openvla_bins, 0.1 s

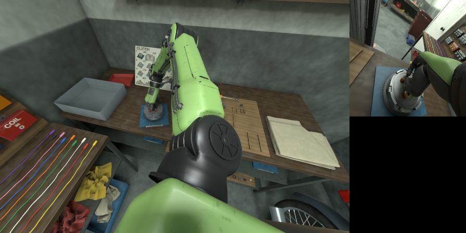R -124 -52 736, 0 62 79, -44 71 -55, 0, tips 18 35 107, 20 55 109, 7 44 73, -10 41 66. Base. Head -66 52. Camera 645, 0 -61 -79

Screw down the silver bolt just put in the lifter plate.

128 128 128 128 128 128 0 128 125 129 127 132 129 128 128 128 128 128 128 128 128 128 128 128
